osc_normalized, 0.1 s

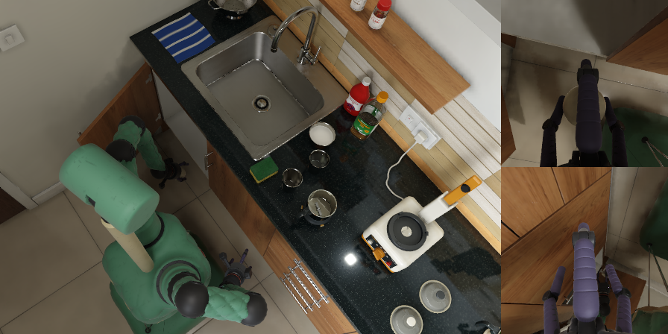R 314 -164 552, 61 35 -71, -61 -35 -71, 84. L 360 403 375, 49 9 -86, 58 -77 25, 72. Camera -5 -418 2508, 28 27 -92, 80 -60 7

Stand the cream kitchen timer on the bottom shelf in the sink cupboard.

[0.000, 0.000, 0.000, 0.000, 0.000, 0.000, -0.64, 0.117, 0.016, -0.067, -0.001, 0.000, 0.008, -0.23]
